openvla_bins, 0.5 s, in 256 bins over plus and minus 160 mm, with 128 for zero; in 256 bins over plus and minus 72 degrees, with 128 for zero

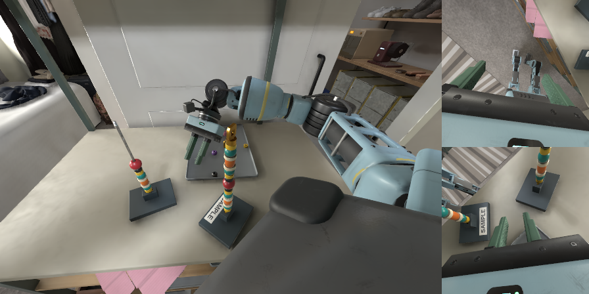R -85 35 488, -36 93 2, -85 -34 39, 30. L -268 176 69, 0 76 65, 73 -44 52, 110. Base. Head -43 40. Camera 466, 0 -76 -65

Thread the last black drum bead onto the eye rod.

169 140 165 129 104 107 70 128 128 128 128 128 128 255 128 128 128 128 128
